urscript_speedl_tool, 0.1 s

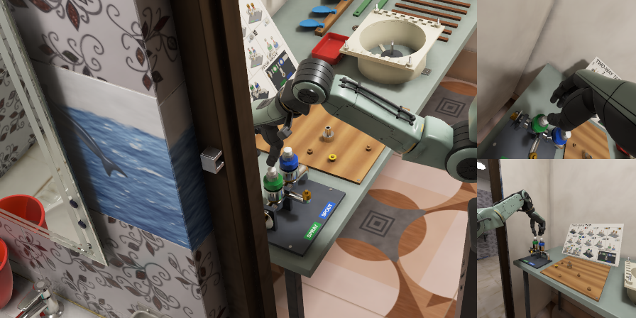R -73 1164 1238, 0 100 0, -85 0 53, 24, tips 20 35 149, 31 78 150, 8 78 150, -13 48 80. Camera 1347, -7 68 73, 99 10 0

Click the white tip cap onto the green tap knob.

speedl(in_tool([0.001, 0.000, 0.024, 0.00, 0.00, 0.00]), a=5)
rq_move(201)
set_thumb([0.000, 0.000, 0.000])
set_index([0.000, 0.000, 0.000])
set_middle([0.000, 0.000, 0.000])
set_ring([0.000, 0.000, 0.000])
